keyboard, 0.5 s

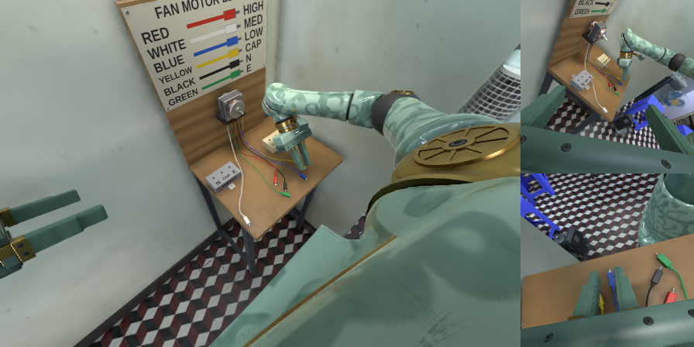R 138 494 410, 43 76 -48, -75 1 -66, 20. L -268 272 145, 57 38 73, 81 -38 -44, 110. Base. Camera 557, 0 80 60, 100 0 0

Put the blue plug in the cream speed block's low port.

R> a1 f6 k1 q2 l1
